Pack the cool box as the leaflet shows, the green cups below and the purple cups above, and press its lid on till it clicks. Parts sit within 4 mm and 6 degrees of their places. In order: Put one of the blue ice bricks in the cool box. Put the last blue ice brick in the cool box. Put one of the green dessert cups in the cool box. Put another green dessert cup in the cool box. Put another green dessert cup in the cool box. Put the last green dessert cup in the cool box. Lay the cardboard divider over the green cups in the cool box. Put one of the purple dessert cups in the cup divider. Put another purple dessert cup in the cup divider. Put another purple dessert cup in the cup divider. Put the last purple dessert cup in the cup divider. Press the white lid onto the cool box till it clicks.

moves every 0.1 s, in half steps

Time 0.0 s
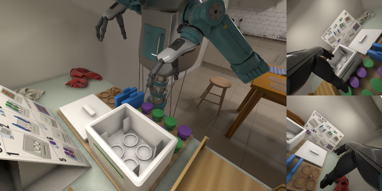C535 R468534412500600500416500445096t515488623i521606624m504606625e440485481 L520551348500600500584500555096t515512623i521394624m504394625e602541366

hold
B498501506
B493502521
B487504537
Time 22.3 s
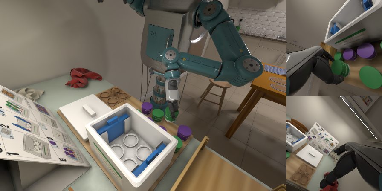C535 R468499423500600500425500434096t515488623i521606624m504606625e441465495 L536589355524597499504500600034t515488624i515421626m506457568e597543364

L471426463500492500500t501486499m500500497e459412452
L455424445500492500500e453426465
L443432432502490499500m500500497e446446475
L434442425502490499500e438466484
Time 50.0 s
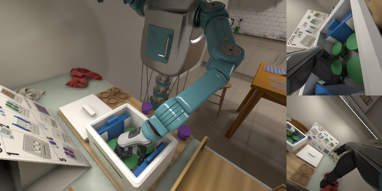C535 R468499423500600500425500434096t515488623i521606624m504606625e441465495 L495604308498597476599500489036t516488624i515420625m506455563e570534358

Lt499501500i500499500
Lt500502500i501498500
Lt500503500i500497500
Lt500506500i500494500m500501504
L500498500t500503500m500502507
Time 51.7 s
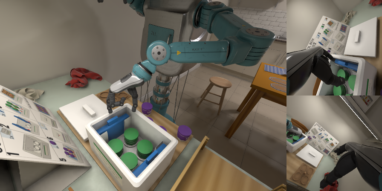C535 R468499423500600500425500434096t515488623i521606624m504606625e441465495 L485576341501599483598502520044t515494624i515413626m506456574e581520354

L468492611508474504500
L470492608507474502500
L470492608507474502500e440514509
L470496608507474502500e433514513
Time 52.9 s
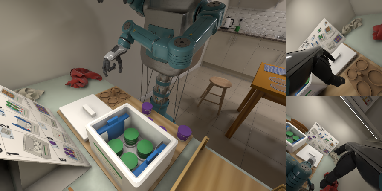C535 R468499423500600500425500434096t515488623i521606624m504606625e442465495 L465576409501600498572501569044t515494624i515413626m506456574e537534373

L482522562505484503500e457518549
L490524535503492501500
L497514511500496500500
L501506502
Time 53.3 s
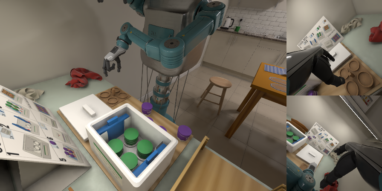C535 R468499423500600500425500434096t515488623i521606624m504606625e441465495 L464580416500600500568500573044t515494624i515413626m506456574e530537380

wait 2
L500500500
L500506500t500495500i500504500
L500518500
L500532500i500504500
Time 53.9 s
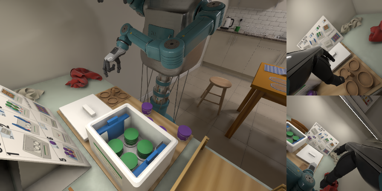C535 R468499423500600500425500434096t515488623i521606624m504606625e441465495 L464582416500600500568500573040t515491624i515416626m506456574e531538380

L499540498t500496500i500504500
L499546498t500496500i500505500
L500550500i500505500
L498548501t500497500i500505500
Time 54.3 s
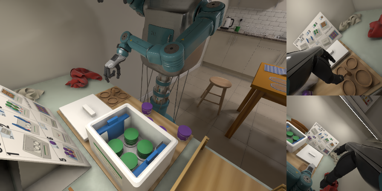C535 R468499423500600500425500434096t515488623i521606624m504606625e441465495 L463591415501600500568500573033t515487624i515421626m506456574e532542382

L500548500t500496500i500505500e506514506
L500546500t500496500i500505500
L500548500t500496500i500506500
L500542500t500496500i500506500
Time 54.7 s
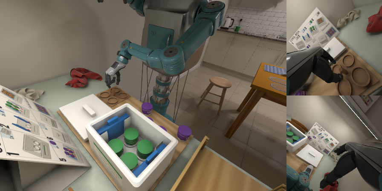C535 R468499423500600500425500434096t515488623i521606624m504606625e441465495 L463601415501600500568500573025t515482624i515427626m506456574e534546384

L500532500t500496500i500506500
L500524500t500496500i500506500
L500518500t500496500i500506500
L500512500t500496500i500506500
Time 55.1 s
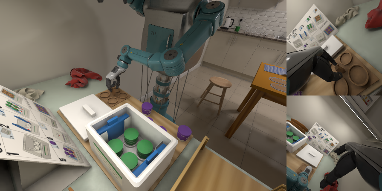C535 R468499423500600500425500434096t515488623i521606624m504606625e441465495 L463607415500600500568500573017t515478624i515435626m506456574e535548385

L501506502t500495500i501506500
Lt500495500i501506500
L500500500t500495500i501506500
Lt499495500i500506500
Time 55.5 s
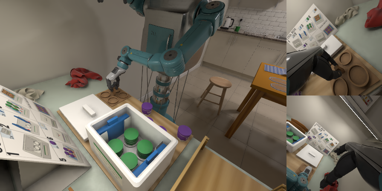C535 R468499423500600500425500434096t515488623i521606624m504606625e441465495 L463607415500600500568500573008t516472625i516442626m506456574e535549385

Lt499495500i500506500
Lt500497500i501505500
Lt500496499i501506498
L500494500t501491497i502510496m500500497
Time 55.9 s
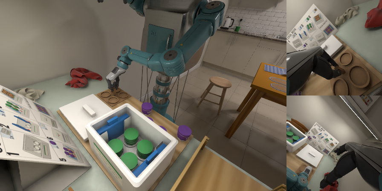C535 R468499423500600500425500434096t515488623i521606624m504606625e441465495 L463607415500600500568500573005t515471625i516445627m506456574e535549385

L500480500t501487496i502512495
L501454496499500503500m500500497e495478483
L503428491t502486496i502513495m500500497
L509412476497502503500m500500497
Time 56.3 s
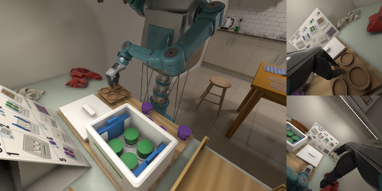C535 R468499423500600500425500434096t515488623i521606624m504606625e441465495 L464598415499600499568501573003t515469624i517446626m507456570e534545382

L514408458497502503500m500500497
L520414439497500503500e527454445
L526424424497500503500m500500497e540452441
L529436413497500503500e554456441
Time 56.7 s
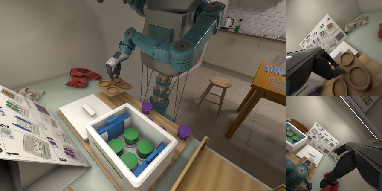C535 R468499423500600500425500434096t515488623i521606624m504606625e441465495 L467582405496600497569505573003t515469624i517446626m507456567e540536371

L531448406496500501500e564462444
L532456402494502502500m500499497e571466448
L533464399495502504500e577468452
L534468397497500503500
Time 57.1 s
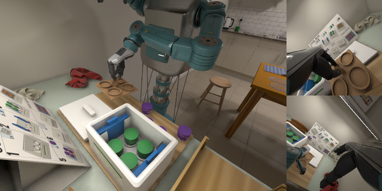C535 R468499423500600500425500434096t515488623i521606624m504606625e441465495 L475571383494600494569509572004t515469624i517446626m507455563e555529360

L536472396497500503500
L535474394497500503500
L535478394497500503500
L535482394495500504500e575472484
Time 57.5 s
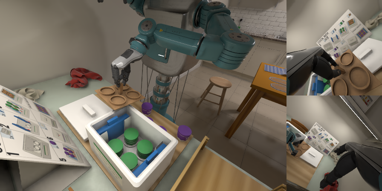C535 R468499423500600500425500434096t515488623i521606624m504606625e441465495 L482565360492599491569512571004t515469624i517446626m507455563e572524355

L535484394495500504500
L535486394497502503500
L535486394497502503500
L534494397495500504500
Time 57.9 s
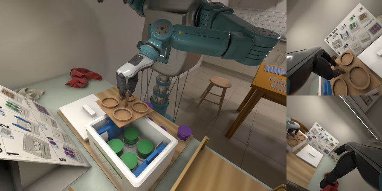C535 R468499423500600500425500434096t515488623i521606624m504606625e441465495 L490562338489599489570515570004t515469624i517446626m507455563e586519354

L532502404496500506500
L526512424
L516518453
L506516479498500501500
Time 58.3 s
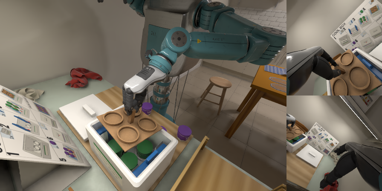C535 R468499423500600500425500434096t515488623i521606624m504606625e441465495 L495564322487598487569518570004t515469624i517446626m507455563e592519354

L502510493
hold
hold
hold
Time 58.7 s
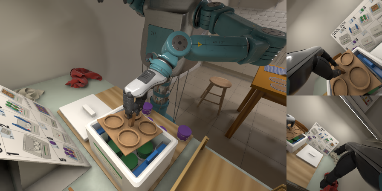C535 R468499423500600500425500434096t515488623i521606624m504606625e441465495 L496565321487598486569519570004t515469624i517446626m507455563e592519355

L499500498499494503500t503487497
L499500496497488505500
L499504498e496498499
L499512498
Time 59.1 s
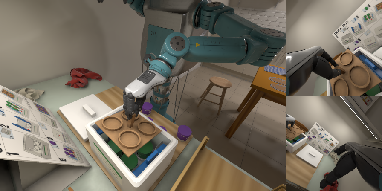C535 R468499423500600500425500434096t515488623i521606624m504606625e441465495 L496566321485598484565521573004t516469625i517446626m507455563e592520355

L499528498
L501540502
L504538505
L506530506
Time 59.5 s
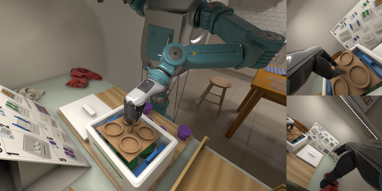C535 R468499423500600500425500434096t515488623i521606624m504606625e441465495 L496573321486598484565521573004t516469625i517446626m507455563e592522355

L506532506
L503540501501500497500
L494548494510500491500
L488552487517500482500
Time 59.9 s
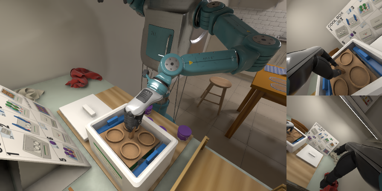C535 R468499423500600500425500434096t515488623i521606624m504606625e441465495 L496582321490599489566515574004t516469625i517446626m507455563e590525355

L486546488517500482500
L489540491514500485500
L494530496508500491500
L499520498
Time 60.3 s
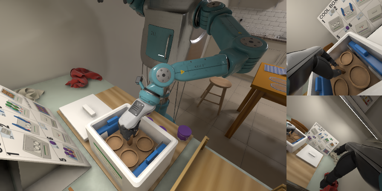C535 R468499423500600500425500434096t515488623i521606624m504606625e441465495 L494589320499600498567503574004t516469625i517446626m507455563e581527355

L502510499
L500504500
hold
hold
L500502500t501490497i501509497
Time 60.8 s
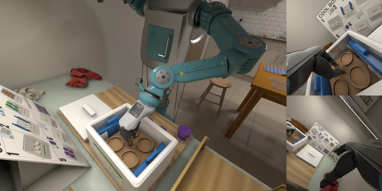C535 R468499423500600500425500434096t515488623i521606624m504606625e441465495 L495591320499600497567503575004t516469625i517446626m507455563e581527355

Lt500497499i500503499
L500502500t500501500i500499500
Lt500502500
Lt500502500i500499500
L500498500t501502500i500498500
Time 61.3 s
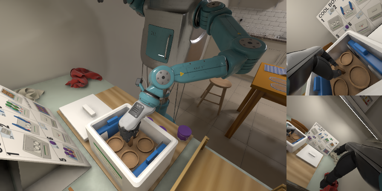C535 R468499423500600500425500434096t515488623i521606624m504606625e441465495 L494591320499600497567503575007t515472625i516444626m507455563e581527355

L500486500500502500500t500505500i499493499m500500502
L501468504502506499500t500509500i499486499e509478495
L505442515504514501500t499513500i499482500m500501507e523466493
L512424532504522501500t500516500i500481500m500501504e536462493
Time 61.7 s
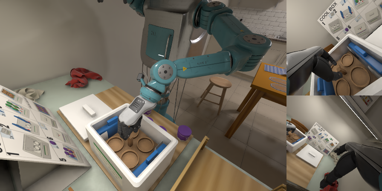C535 R468499423500600500425500434096t515488623i521606624m504606625e441465495 L495584321499600499570502571022t515480625i516431625m507456566e583524355

L520432563505528503500t500517500i500482500m500501507e549468497
L529454590507532502500m500500505
L534480607506532500500t500505500m500500505
L535500610506532500500t500499500
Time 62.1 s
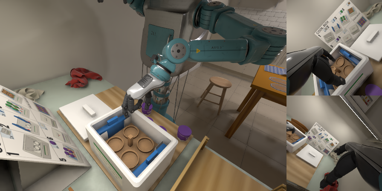C535 R468499423500600500425500434096t515488623i521606624m504606625e441465495 L500574338497600502584501555046t515496625i515413625m507456573e594519355

L534516613506532500500
L533524611509532501500
L535534609509530501500
L533542605508530499500
